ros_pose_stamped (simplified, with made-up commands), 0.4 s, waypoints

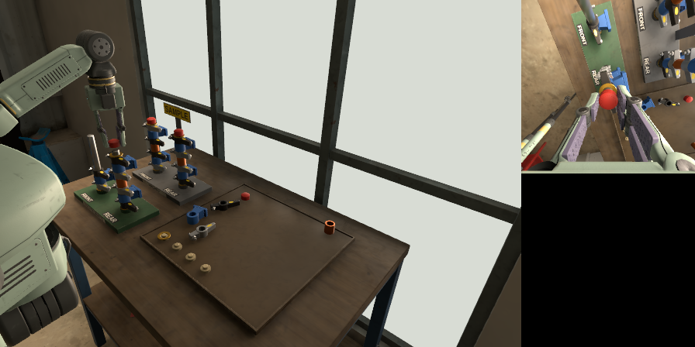R 660 212 1078, 0 0 -100, 81 -58 0, 28. Base. Camera 0 -486 1443, 82 32 -47, 37 -93 2
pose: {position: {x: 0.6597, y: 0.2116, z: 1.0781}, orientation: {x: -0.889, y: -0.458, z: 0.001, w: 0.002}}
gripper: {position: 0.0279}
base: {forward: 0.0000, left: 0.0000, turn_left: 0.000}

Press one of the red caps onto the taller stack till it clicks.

pose: {position: {x: 0.6597, y: 0.2116, z: 1.0561}, orientation: {x: -0.889, y: -0.458, z: 0.002, w: 0.001}}
gripper: {position: 0.0197}
